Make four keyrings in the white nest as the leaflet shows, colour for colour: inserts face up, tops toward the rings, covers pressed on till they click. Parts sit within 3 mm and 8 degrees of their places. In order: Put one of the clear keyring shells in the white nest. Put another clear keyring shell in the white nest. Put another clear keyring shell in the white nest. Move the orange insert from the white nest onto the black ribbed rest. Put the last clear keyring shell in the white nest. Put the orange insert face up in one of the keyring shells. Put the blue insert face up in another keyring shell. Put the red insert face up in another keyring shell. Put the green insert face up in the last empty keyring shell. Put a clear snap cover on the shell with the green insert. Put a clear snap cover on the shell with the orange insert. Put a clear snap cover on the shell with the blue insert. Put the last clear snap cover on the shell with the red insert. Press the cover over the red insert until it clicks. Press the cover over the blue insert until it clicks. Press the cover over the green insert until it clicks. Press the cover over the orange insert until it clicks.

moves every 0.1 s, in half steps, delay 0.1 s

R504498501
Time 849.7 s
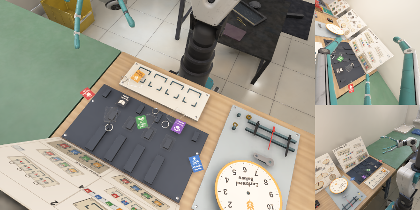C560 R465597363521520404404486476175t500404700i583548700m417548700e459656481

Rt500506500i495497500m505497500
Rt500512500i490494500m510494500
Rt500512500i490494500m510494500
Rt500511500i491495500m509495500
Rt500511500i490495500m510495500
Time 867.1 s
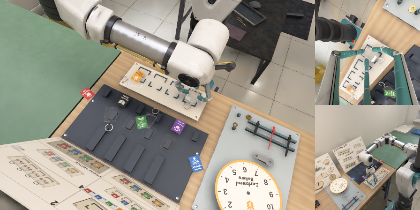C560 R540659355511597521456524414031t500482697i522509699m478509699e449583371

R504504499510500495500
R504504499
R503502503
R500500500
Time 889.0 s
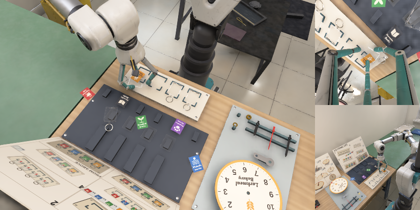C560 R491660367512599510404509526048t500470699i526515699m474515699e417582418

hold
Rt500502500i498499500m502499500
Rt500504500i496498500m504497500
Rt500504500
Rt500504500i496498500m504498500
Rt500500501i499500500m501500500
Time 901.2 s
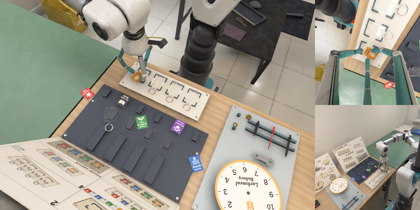C560 R491660376503599512440512421027t500479698i516509698m483510698e417584418

R502508501
hold
hold
Ri502502501
hold
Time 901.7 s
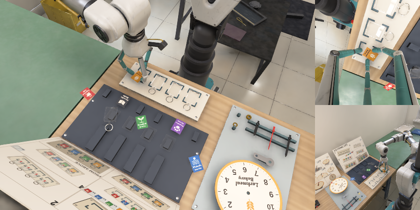C560 R491661376503599512440511421037t500475699i521511699m478513700e417584419

hold
Rt500505500i497499501m505497500
R504502501
Ri496499501
Rt500502499i495498499m506497498
Rt500502499
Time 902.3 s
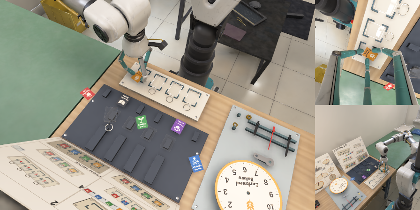C560 R491661376503599511440511421031t500479699i519511699m480511700e417584419

R501502503t500504499i494497499m508496498
Ri495498499
hold
Rt500497501i499501500m501501500
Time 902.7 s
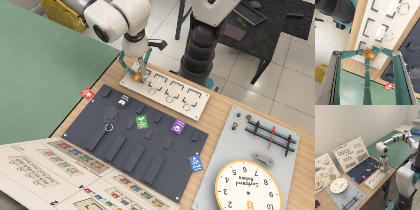C560 R491661376503599512440511421026t500483698i518509699m482509699e417584419

Ri499501501
Rm502501500
R504500501i498501501
hold
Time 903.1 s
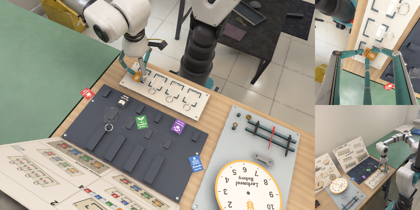C560 R491661376503599512440511421028t500480699i518510700m481510700e417584419

R504498501
hold
R502494501i498501500m503500500
R502490501m504500500
R502484501
R502478501
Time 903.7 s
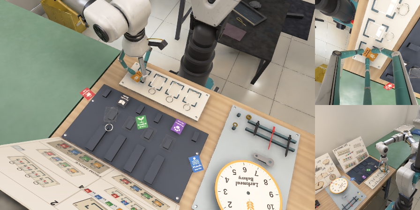C560 R491660376503599512440511421028t500480699i517511700m482511700e417584419

R502474501m503500499
R503474499
R503476499i498499499
R504482499m502499499
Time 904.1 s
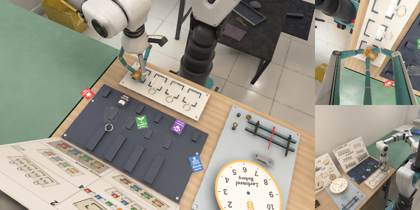C560 R491656376503599512440511421027t500480699i518511700m483511700e417582419

R502486501
R502492501
hold
Rm501499499
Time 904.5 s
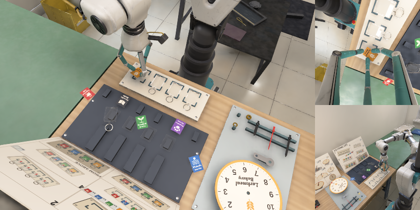C560 R491654376503599512440511421027t500480699i518510700m483510699e417581419

hold
hold
R503498499i498499499
R505492493498498499500m501500500
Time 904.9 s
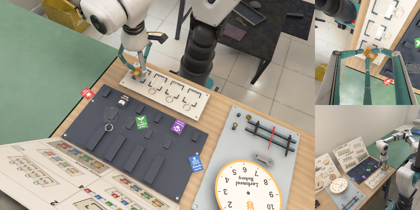C560 R491654376503599512440511421027t500480699i517510700m483510699e417581418

R505488485496498501500
R506484466492494499500e502488494
R507486445491492497500i498500500
R508490420494488494500
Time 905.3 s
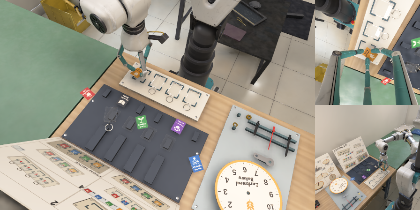C560 R491653372503600509442509419027t500480699i517509699m482510699e418580417

R510496402499484491500
R510504389510482489500m502499500
R510510384519482488500
R508518395526484486500
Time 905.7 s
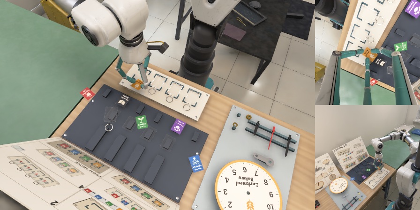C560 R493653356508599511450514415027t500480699i517510699m482510699e423582405

R508522412528486487500i499501500m502500500
R507526439523490489500
R506524460515494493500
R502524482
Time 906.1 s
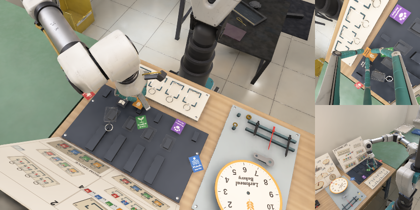C560 R494656343514595528458531415027t500480699i517510700m483510700e430586392

R503520492503498499500
R503514499
R503510499
hold
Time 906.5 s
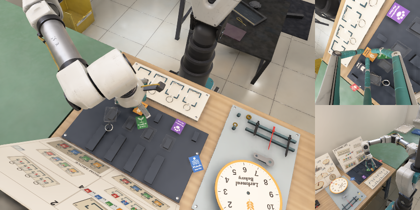C560 R494660341515594530459533415027t500480699i517510700m483510700e431588391

R502502501
hold
hold
hold
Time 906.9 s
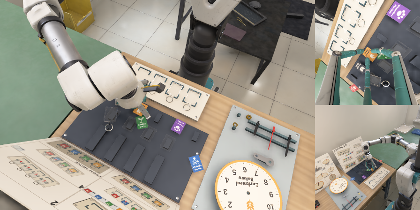C560 R494660341514594530459533415027t500480699i517510700m483510700e431588391

Rt500497500i502501500m498501500
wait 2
Rt500497500i502501500m498501500
Rt500497500i502502500m498502500
Rt500497500m498502500
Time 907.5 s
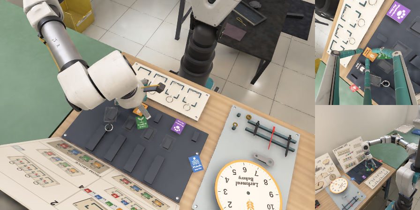C560 R494660341514594530459533415035t500475699i520512700m480512700e431588391

Rt500498500i501501500m498501500
Ri501500500
Ri501500500
Ri502500500m499501500
hold
Rm499501500
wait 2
R502490501t500496500i504502500m496502500e497490501
R499480502497500501500
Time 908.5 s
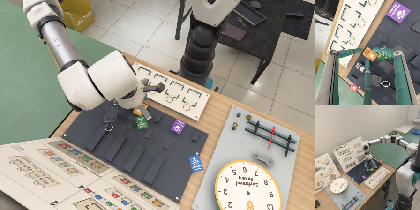C560 R494660341514594530459533415040t500473699i523513700m477513700e431588391

R491464501493496502500i503502500
R483452500484490503500
R462448499472478507500
R444452497465468509500
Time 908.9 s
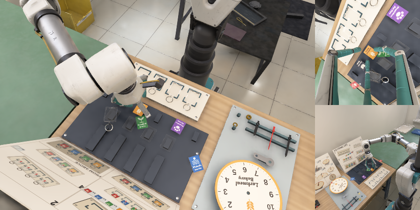C560 R492655341513596525462528412048t500469699i526515700m474515700e428583395

R425464494464458511500
R418478492471454511500
R422494491482456508500
R433506491491464507500
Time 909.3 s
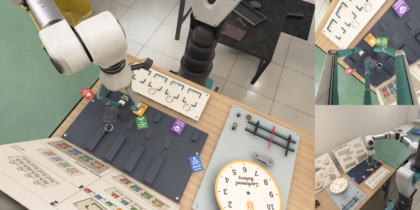C560 R479650339504600508483508402048t500469699i526515700m474515700e423579405

R452512491499474504500
R470516494501482503500
R486512497
R496508499
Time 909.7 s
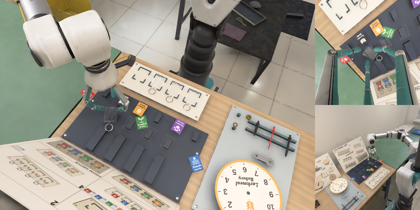C560 R471652337501600507498507400048t500469699i526515700m474515700e422580407

R500502500
R502500501
hold
hold
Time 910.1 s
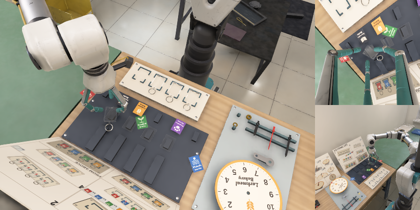C560 R470653337500600507499507400048t500469699i526515700m474515700e422580407

R499508502
R499516502
R499526502
R499526502
R502524501
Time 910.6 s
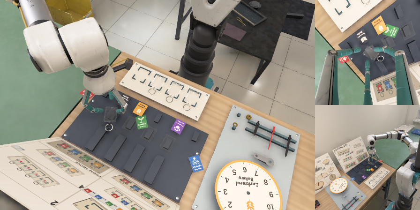C560 R470656337500600507499507400048t500469699i526515700m474515700e421582407

R502518501
R502512501
hold
hold
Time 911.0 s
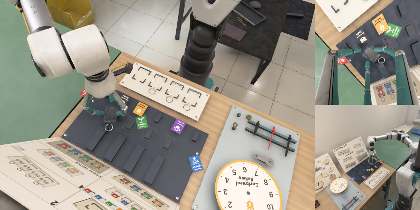C560 R469660337500600507499507400048t500469699i526515700m474515700e421583407

hold
hold
Rt500505500i495497500m505497500
hold
Rt500505500i495497500m505497500
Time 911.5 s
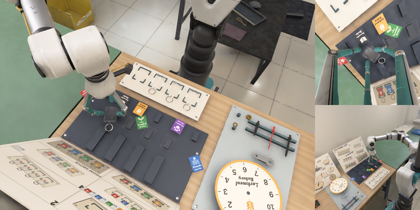C560 R469660337500600507499507400043t500472699i524514700m475514700e421583407

Rt500501500i497499499m503499499
Rt500504498i492496497m508496497
Rt500505498i490496497m510495497
Rt500506499i490496498m510495498
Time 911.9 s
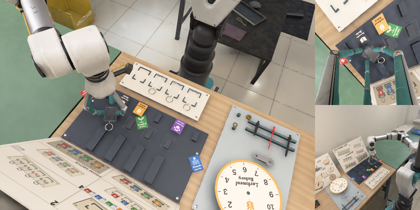C560 R469659337500600507499507400036t500477698i522511699m478511699e421583407

Rt500503500i491497498m509497498
hold
hold
hold
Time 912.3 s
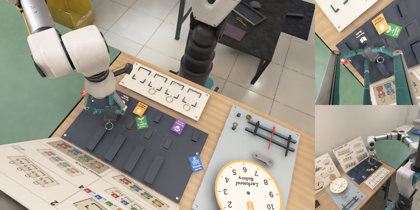C560 R469659337500600507499507400032t500481698i522509699m478509699e421583407

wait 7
R504498501
R504494501
R504486501
R502478501
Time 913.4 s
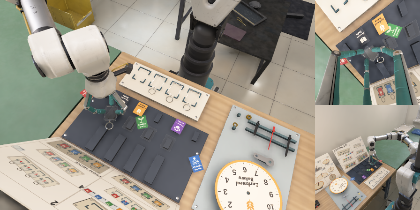C560 R470659337500600507498507400032t500481698i522509699m478509699e421583407

R503470499
R502466501e499480502
R503466499
R503468499
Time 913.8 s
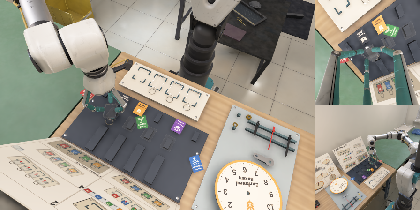C560 R469654337500600507499507400032t500481698i522509699m478509699e421580407

R503474499
hold
R502490501
hold
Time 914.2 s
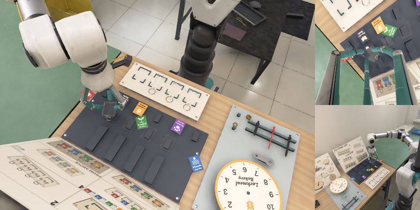C560 R469651337500600507499507400032t500481698i522509699m478509699e421579407

hold
hold
R507494509495502502500
R513492517488506504500
R523490536479514505500
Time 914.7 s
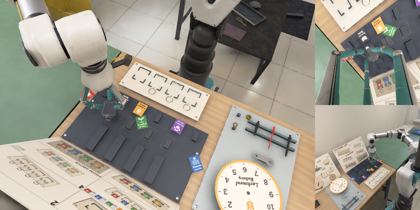C560 R470651338500600506498506400032t500481698i522509699m478509699e421578408

R535490555475524506500
R547492576476534502500
R557494589486540497500
R562496594505544491500
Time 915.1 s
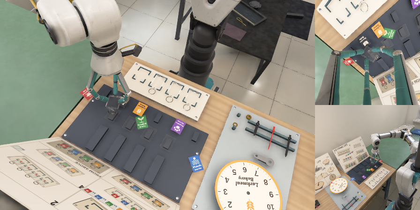C560 R475650346497600492484492402032t500481698i522509699m478509699e417578418

R562500593524544485500e496506511
R554502579538538484500
R544504567541530485500
R535506551536520488500
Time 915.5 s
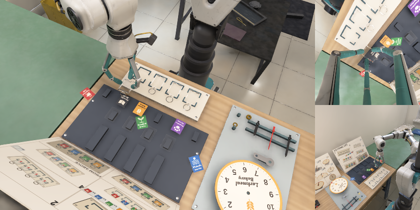C560 R485650361503600504461505408032t500481698i522509699m478509699e417579418

R527510542526512492500
R525516537515506495500
R523522536
R521526537
